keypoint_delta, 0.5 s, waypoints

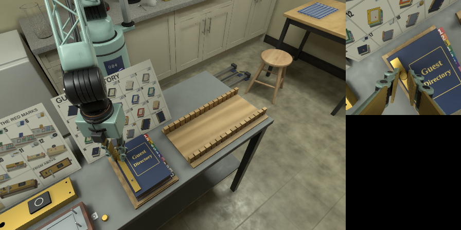R -232 670 405, 0 100 0, 100 0 -8, 21. Base. Camera 1618, -3 74 67, 100 4 0

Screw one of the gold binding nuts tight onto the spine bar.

R500500500527499512472499488 B500500500
